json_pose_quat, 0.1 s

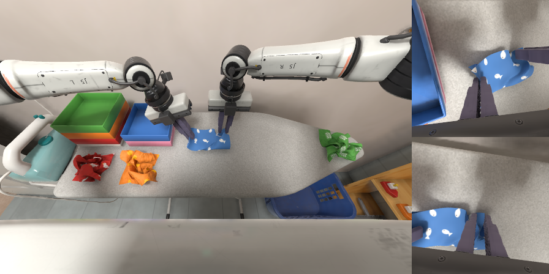R 480 -69 918, 0 2 -100, 0 -100 -2, 16. L 440 59 928, 0 -36 -93, 0 -93 36, 3. Base. Head 0 55. Camera 142 0 1343, 57 0 -82, 0 -100 0
{"right": {"position": [0.480, -0.069, 0.918], "rotation": [0.010, -1.000, -0.001, -0.001], "gripper": 0.016}, "left": {"position": [0.440, 0.059, 0.928], "rotation": [0.183, 0.983, -0.002, -0.002], "gripper": 0.003}, "base": [0.000, 0.000, 0.000], "head": [0.001, 0.959]}

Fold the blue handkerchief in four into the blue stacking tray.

{"right": {"gripper": 0.008}, "left": {"position": [0.440, 0.060, 0.924], "gripper": 0.000}, "head": [-0.001, 0.958]}
